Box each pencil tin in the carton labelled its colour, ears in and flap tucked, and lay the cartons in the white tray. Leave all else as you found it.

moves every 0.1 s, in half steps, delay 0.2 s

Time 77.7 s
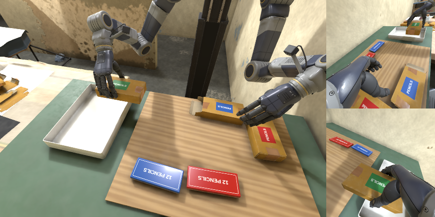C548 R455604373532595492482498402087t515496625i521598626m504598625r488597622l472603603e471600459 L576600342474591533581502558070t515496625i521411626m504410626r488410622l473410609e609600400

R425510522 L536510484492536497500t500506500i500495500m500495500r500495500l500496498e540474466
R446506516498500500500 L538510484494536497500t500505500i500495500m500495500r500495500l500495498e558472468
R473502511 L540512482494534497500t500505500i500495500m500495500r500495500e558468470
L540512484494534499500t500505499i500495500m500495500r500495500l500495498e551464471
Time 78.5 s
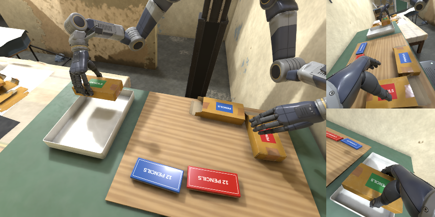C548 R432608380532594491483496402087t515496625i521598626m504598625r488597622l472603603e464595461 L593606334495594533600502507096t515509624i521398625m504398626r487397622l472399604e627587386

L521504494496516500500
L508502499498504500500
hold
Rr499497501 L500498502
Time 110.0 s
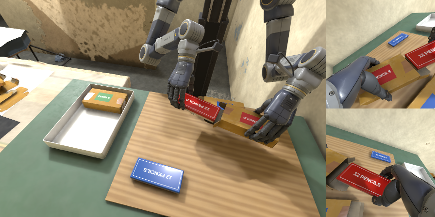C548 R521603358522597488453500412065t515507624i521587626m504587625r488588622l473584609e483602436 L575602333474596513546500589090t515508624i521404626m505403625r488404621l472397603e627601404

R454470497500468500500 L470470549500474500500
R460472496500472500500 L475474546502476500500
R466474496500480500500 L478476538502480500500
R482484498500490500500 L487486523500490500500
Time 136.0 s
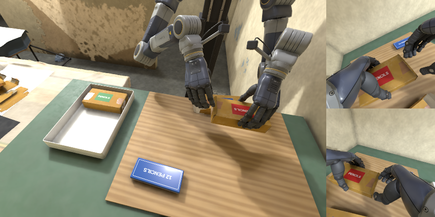C548 R541591347548587490480500402041t515519624i521575626m504575625r488576622l473578609e481596425 L567598338473596510523497597086t515504624i521403625m504403625r487403621l472404606e622602403

R516494464 Ll501498499
R517496460 Lr500503500l500501500
R517498460
R514502465
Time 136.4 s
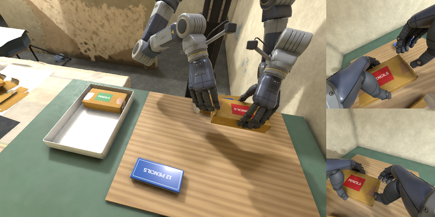C548 R544589339548587491480500402041t515519624i521575626m504575625r488576622l473578609e481590417 L567598338473596510523497597086t515504624i521403626m504403625r487403622l473402606e622602403

R511508473 Ll499502501
R506516487
R500520498
R489514507500500502500
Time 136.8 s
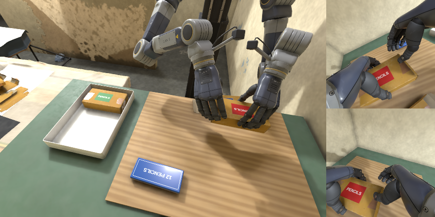C548 R547591332548587490480500402041t515519624i521575626m504575625r488576622l473578609e483589414 L567598338473596510523497597086t516504624i521404626m504403625r487404621l473404607e622602403

R481506508501500506500
R475502507501500508500
R475502507501500508500
R479506508503500508500
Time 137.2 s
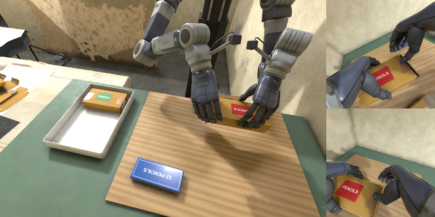C548 R543593333545589491480500402041t515519624i521575626m504575625r488576622l473578609e482590416 L567598338473596510523497597086t516504624i521404626m504403625r487404621l473404607e622602403

R483512506503500510500e488492499
R485518504503500512500
R490520503502500514500
R496522504501500512500
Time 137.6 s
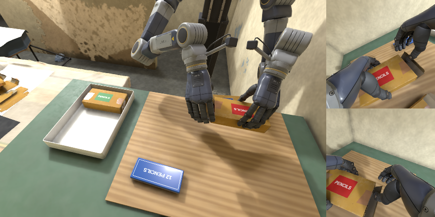C548 R539595334539592493480500402041t515519624i521575626m504575625r488576622l473578609e480589416 L567598338473596510523497597086t516504624i521404626m504403625r487404621l473404607e622602403

R502524504501500508500 Lt497480501i500510501r501503500l500501500
R502526502501500506500
R504520500501500506500
R502496502
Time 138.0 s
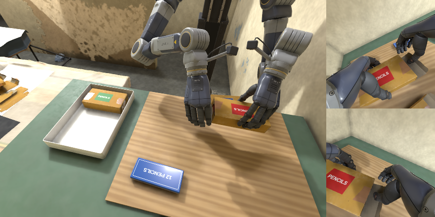C548 R538601334531595494480500402041t515519624i521575626m504575625r488576622l473578609e481589416 L567598338473596510523497597086t516504624i521404626m504403625r487404621l473404607e622602403

R499472506
R490468517500500502500
R480476532501500506500
R473486543501500508500
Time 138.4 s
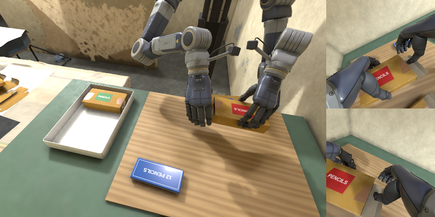C548 R538599335529595494480500402041t515519624i521575626m504575625r488576622l473578609e481588415 L567598338473596510523497597086t515504624i521404626m504403625r488404621l473405607e622602403

R470496549503500510500
R468500549503500510500e481506524 Ll499499500
R471504545503500510500e481506526
R482524532503500512500e492510521
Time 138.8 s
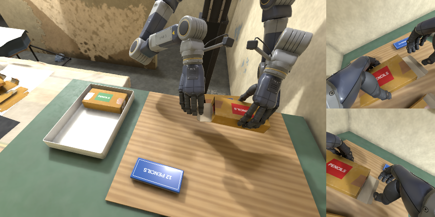C548 R530597345522597495480500402041t515519624i521575626m504575625r488576622l473578609e477590420 L567598338473596510523497597086t515504624i521404626m504403625r488404621l473405607e622602403

R494542517504500515500
R501546506504500515500
R504540502503500512500 Lt500481501r500504501l499500500
R504524502
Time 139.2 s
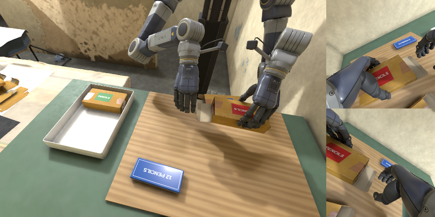C548 R528603350513599497480500402041t515519624i521575626m504575625r488576622l473578609e476592423 L567598338473596510523497597086t514504624i521403626m504403625r488404621l473403606e622602403

hold
hold
hold
hold
hold
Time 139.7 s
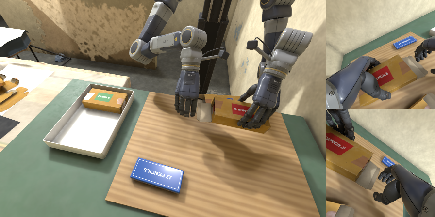C548 R528608350509600498480500402041t515519624i521575626m504575625r488576622l473578609e477593424 L567598338473596510523497597086t515504624i521403626m504403625r488404621l473403606e622602403

hold
R506488501502500504500
R512480501505500509500 Lt501481502r500503500
R514486502
R512494499
R510496499
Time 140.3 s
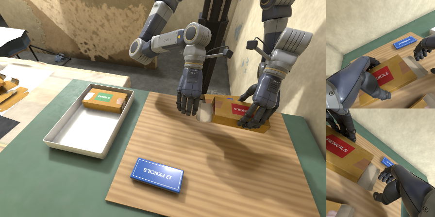C548 R530605350505600501480502402041t515519624i521575626m504575625r488576622l473578609e478590420 L567598338473596510523497597086t515504624i521403626m504403625r488404621l473403606e622602403

R510496501
R510498501
R510498499
hold
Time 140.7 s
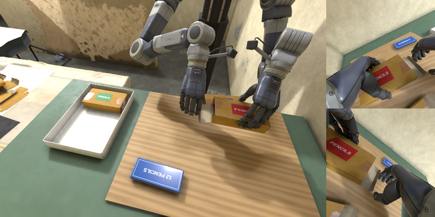C548 R532605349506600500480502402041t515519624i521575626m504575625r488576622l473578609e479590418 L567598338473596510523497597086t516504624i521403626m504403625r487404621l473403606e622602403

hold
hold
hold
Lt499481501
hold
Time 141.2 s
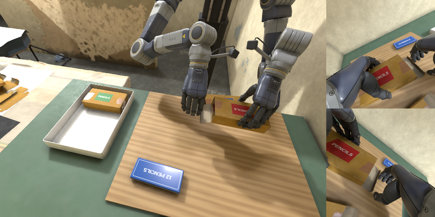C548 R533605349506600500480502402041t515519624i521575626m504575625r488576622l473578609e480590417 L567598338473596510523497597086t516504624i521403626m504403625r487404621l473403606e622602403

hold
hold
R502500502
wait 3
R500500502500500498500
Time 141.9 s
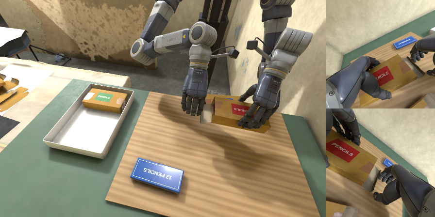C548 R533605349506600500480502402041t515519624i521575626m504575625r488576622l473578609e480590417 L567598338473596510523497597086t516503624i521403626m504403625r487404621l473403606e622602403

R496504502497500490500
R492512503494500477500 Lt498481501i500511501r500504501
R489516505493500471500e490532557
R490516503491500469500
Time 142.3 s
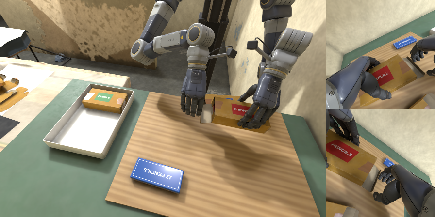C548 R533606349511599499480502402041t515519624i521575626m504575625r488576622l473578609e479591419 L567598338473596510523497597086t516503624i521403626m504403625r487404621l473403606e622602403

R492514503491500469500 Lr501503500l500499500
R494510503493500469500
R496510502493500469500
R498510502493500469500 Ll500498499
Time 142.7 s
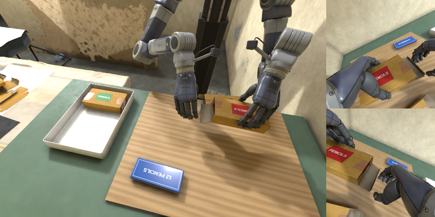C548 R531609349534594494480501402041t515519624i521575626m504575625r488576622l473578609e479599433 L567598338473596510523497597085t515503624i521403625m504403625r488403621l473403606e622602403

R500510502493500469500
R500510502493500469500
R504508502494500467500
R508506501493502469500 Lt501481502i499511502r500504501
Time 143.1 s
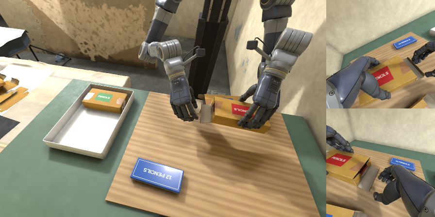C548 R532611349558581490481501402041t515519624i521575626m504575625r488576622l473578609e485606447 L567598338473596510523497597085t514503624i521403625m504402625r488403621l473401605e622602403

R510506499493502471500
R508504501495500475500
R502488502e498500504
R498472502500500502500e477492487
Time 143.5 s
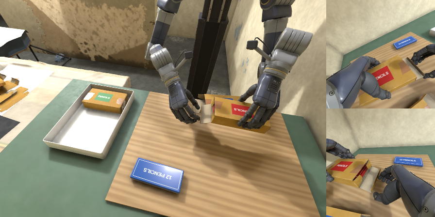C548 R534612348574565486481501402041t515519624i521575626m504575625r488576622l473578609e491609454 L567598338473596510523497597086t515503625i521403626m504402625r488403622l473401605e622602403

R500464502503500512500e465486472
R504460502504500521500 Lt501482501i500512501r500503500
R512462499505500525500
R518466498505500525500
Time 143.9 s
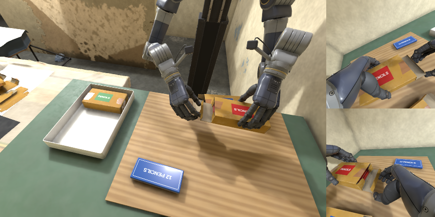C548 R534606348571569487481501402041t515519624i521575626m504575625r488576622l473578609e487607451 L567598338473596510523497597086t515503625i521403626m504402625r488403622l473401605e622602403

R523472496505500525500
R523478496505500525500
R522484498504498523500
R520490498502498516500
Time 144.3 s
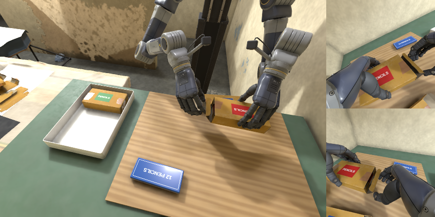C548 R537600348556582490480501402041t515519624i521575626m504575625r488576622l473578609e480601438 L567598338473596510523497597086t515503624i521403625m504402625r487403621l473401605e622602403

R518494498503500510500
R516496498501500508500
R510498501
R504498502
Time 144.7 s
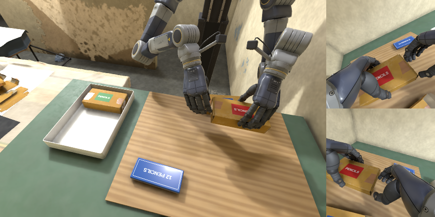C548 R541599347546589492481501402041t515519624i521575626m504575625r488576622l473578609e479596427 L567598338473596510523497597086t515503624i521403625m504402625r487403621l473401605e622602403

R502498502500500500500
R502498502
hold
hold
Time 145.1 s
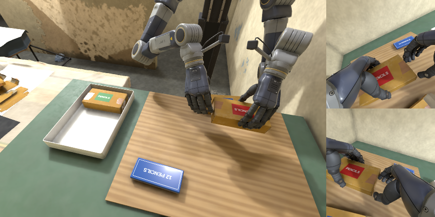C548 R542598347545589492480501402041t515519624i521575626m504575625r488576622l473578609e479595426 L567598338473596510523497597086t515503624i521403625m504402625r487403621l473401605e622602403

R483494506500498504500
R460488512501498506500t500498500i500502500m500502500r500501500l500501500e479492508
R437486521501500506500e472494521
R426488532501500508500t500496500i500504500m500504500r500504500l500504500e472500535 L496498504
R419490539501500506500e475506548 L475500507
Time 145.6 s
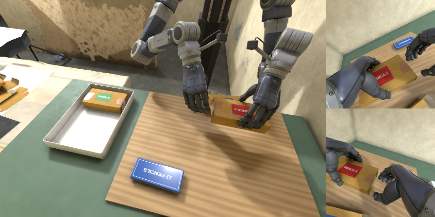C548 R536597348542590493481501402043t515518624i521576626m504576625r488577622l473578609e475595429 L567598338473596510523497597086t515503624i521403625m504402625r487403621l473401605e622602403

R413492543502500504500t500496500i500503500m500504500r500504500l500504500 L451504511
R411492544502500504500t500496500i500504500m500504500r500504500l500504500 L424508516498502498500
R412492547501500506500 L405510520
R412492547501500506500t500495500i500505500m500505500r500504500l500503500 L397510521498500498500
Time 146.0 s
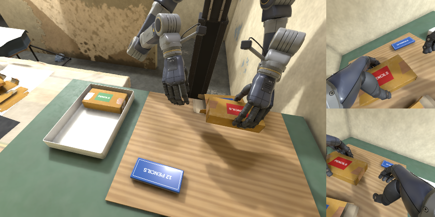C548 R520595355539592493481500402050t515515624i521579626m504579625r488580622l473582609e471596438 L561599339473596510523497597086t515503624i521403625m504402625r487403621l473401605e621602402

R412492547502500504500i500503500m500503500l500502500e484500551 L399510521
R412492547502500504500t500494500i500505500m500505500r500505500l501501500 L399510521498500500500
R413490545501500506500t500497500i500503500m500503500r500503500l500503500 L399510521498500500500
R415490545501500506500t500495500i500505500m500505500r500506500l500503499 L399510521498500500500
